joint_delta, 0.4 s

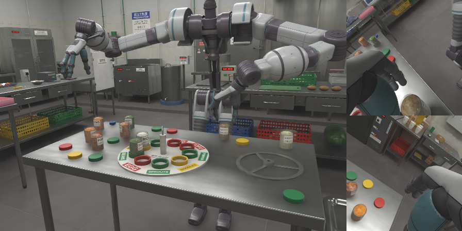R joints 28 75 -4 112 66 -71 23, 618 -520 328, 0 0 -100, 100 0 0, 119, tips 21 -14 152, 30 130 154, 6 130 155. L joints 70 64 -82 121 98 -55 -58, 441 174 102, 0 0 -100, 22 97 0, 72, tips 21 -12 153, 30 -105 155, 6 -105 155. Torso joints 539. Base. Camera 1666 423 445, -89 -37 -25, -38 92 -3

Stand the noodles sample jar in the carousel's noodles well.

R499500501500500500500500 L474488493476485518480486t500493500i500508500m500508500 B500500500
